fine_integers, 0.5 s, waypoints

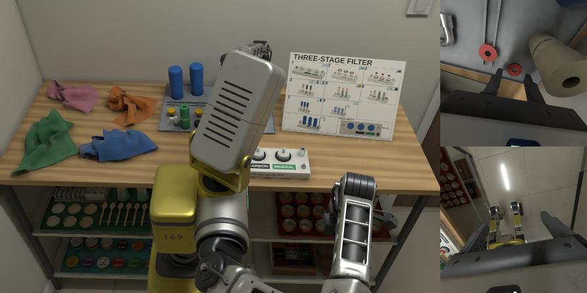R 309 -143 1112, 0 0 -100, 0 -100 0, 110. L 226 768 886, 17 1 -98, -6 100 0, 46. Base. Camera 43 -676 1938, 0 72 -69, 100 1 1
30906,-14340,111249,-31403,-3,8,11000,22568,76795,88647,-902,29654,61,4563,0,0,0

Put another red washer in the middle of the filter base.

30909,-14354,111244,-31402,-4,9,11000,22868,76906,86685,-904,29650,83,4563,-7,0,0
